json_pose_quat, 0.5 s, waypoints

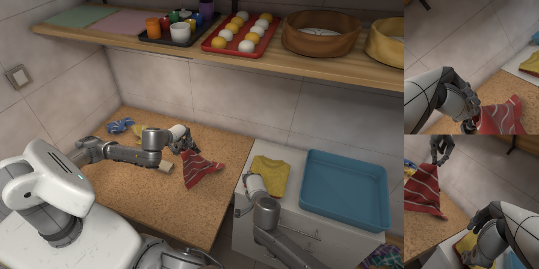R 537 -272 958, 36 17 -92, 82 41 40, 45, tips 14 20 134, 25 81 135, 7 81 136, -11 43 71. L 607 28 1031, 26 -4 -96, -96 13 -26, 0, tips 17 -40 135, 26 -54 135, 7 -54 136, -11 -46 60. Base. Camera -28 -374 1806, 64 33 -69, 41 -91 -5
{"right": {"position": [0.537, -0.272, 0.958], "rotation": [0.111, 0.516, 0.832, 0.171], "gripper": 0.045, "thumb": [0.014, 0.020, 0.134], "index": [0.025, 0.081, 0.135], "middle": [0.007, 0.081, 0.136], "ring": [-0.011, 0.043, 0.071]}, "left": {"position": [0.607, 0.028, 1.031], "rotation": [0.087, -0.653, 0.745, -0.102], "gripper": 0.000, "thumb": [0.017, -0.040, 0.135], "index": [0.026, -0.054, 0.135], "middle": [0.007, -0.054, 0.136], "ring": [-0.011, -0.046, 0.060]}, "base": [0.000, 0.000, 0.000]}

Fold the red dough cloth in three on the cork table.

{"right": {"position": [0.519, -0.254, 0.961], "rotation": [0.114, 0.477, 0.848, 0.200], "index": [0.025, 0.080, 0.135], "ring": [-0.010, 0.043, 0.071]}, "left": {"position": [0.582, 0.043, 1.082], "rotation": [0.107, -0.620, 0.766, -0.136], "thumb": [0.019, -0.061, 0.127], "index": [0.024, -0.047, 0.132], "middle": [0.006, -0.042, 0.131], "ring": [-0.011, -0.045, 0.061]}}
